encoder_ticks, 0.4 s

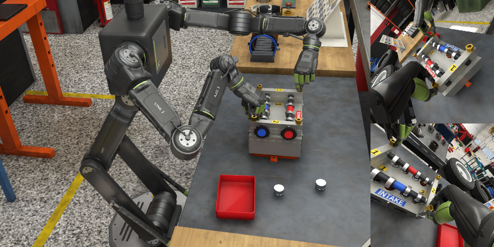R joints 51 30 -54 125 29 -108 66, 449 -109 167, 0 -1 -100, 100 -7 0, 4, tips 17 33 124, 16 61 125, 6 45 63, -10 42 57, -22 42 51. L joints 79 13 -60 34 98 -93 -86, 599 109 169, 1 0 -100, 26 97 0, 4, tips 14 -33 124, 16 -61 125, 7 -44 63, -10 -41 57, -22 -41 51. Torso joints 463. Base. Camera 560 -1371 1026, -23 79 -57, 97 22 -7
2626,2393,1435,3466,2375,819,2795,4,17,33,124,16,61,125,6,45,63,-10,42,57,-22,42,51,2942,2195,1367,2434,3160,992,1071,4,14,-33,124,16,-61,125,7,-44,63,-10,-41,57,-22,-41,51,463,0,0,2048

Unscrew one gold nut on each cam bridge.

2618,2462,1461,3472,2479,972,2612,0,19,54,116,19,41,117,7,44,63,-11,43,56,-21,41,51,2880,2302,1385,2670,3121,1124,1356,0,18,-54,116,20,-39,116,7,-44,63,-11,-43,56,-21,-41,52,463,0,0,2048
